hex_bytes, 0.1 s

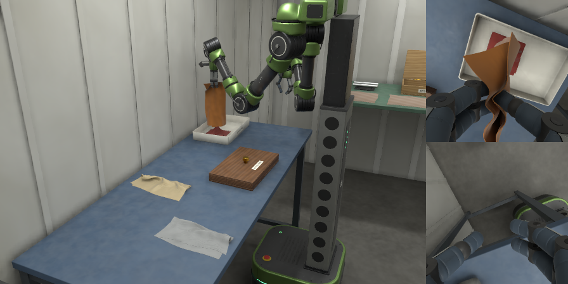R 444 647 2433, 1 100 -1, 74 -1 -68, 30, tips 0 -24 146, 12 23 147, -12 23 147. L 5 525 2116, 1 100 4, 16 -4 99, 0, tips 0 5 143, 12 -6 145, -12 -6 145. Base. Camera 1690, 0 38 93, 100 1 0

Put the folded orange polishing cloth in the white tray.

800800800800800800C2F8008008008008008008008008007E287081C8117FA84DFFF800800800800800800800800800800800800
